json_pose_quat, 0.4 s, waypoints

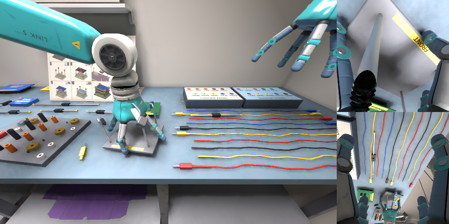R 468 -302 206, -4 18 -98, -83 54 13, 126, tips 0 -73 123, 72 0 123, 0 72 123, -72 0 123. L 405 98 23, 0 1 -100, -98 22 0, 103, tips 0 59 123, 85 0 117, 0 -57 123, -85 0 117. Base. Head 0 34. Camera 166 0 267, 82 0 -57, 0 -100 0
{"right": {"position": [0.468, -0.302, 0.206], "rotation": [0.027, -0.470, 0.878, 0.090], "gripper": 0.126, "thumb": [0.000, -0.073, 0.123], "index": [0.072, 0.000, 0.123], "middle": [0.000, 0.072, 0.123], "ring": [-0.072, 0.000, 0.123]}, "left": {"position": [0.405, 0.098, 0.023], "rotation": [0.001, -0.626, 0.780, 0.002], "gripper": 0.103, "thumb": [0.000, 0.059, 0.123], "index": [0.085, 0.000, 0.117], "middle": [0.000, -0.057, 0.123], "ring": [-0.085, 0.000, 0.117]}, "base": [0.000, 0.000, 0.000], "head": [0.002, 0.600]}

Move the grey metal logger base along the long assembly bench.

{"right": {"position": [0.467, -0.302, 0.206]}, "left": {"position": [0.404, 0.098, 0.013], "gripper": 0.089, "thumb": [0.000, 0.050, 0.124], "index": [0.086, 0.000, 0.117], "middle": [0.000, -0.042, 0.124], "ring": [-0.086, 0.000, 0.117]}}
